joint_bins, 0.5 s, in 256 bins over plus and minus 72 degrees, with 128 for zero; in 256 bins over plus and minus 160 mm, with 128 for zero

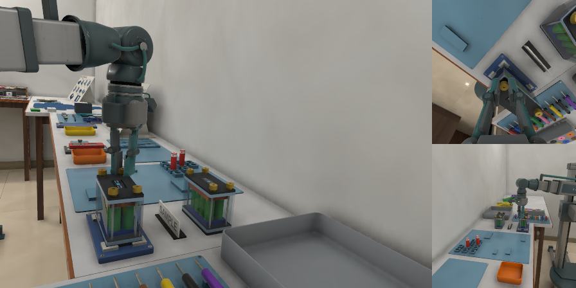R joints 67 97 52 52 0 -97 157, 267 -515 913, 0 0 -100, -70 -72 0, 15. Torso joints 586. Base. Camera -307 -379 1086, 84 -50 -19, -50 -86 9

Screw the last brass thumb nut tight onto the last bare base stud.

128 128 128 128 128 128 119 79 128 128 128 128
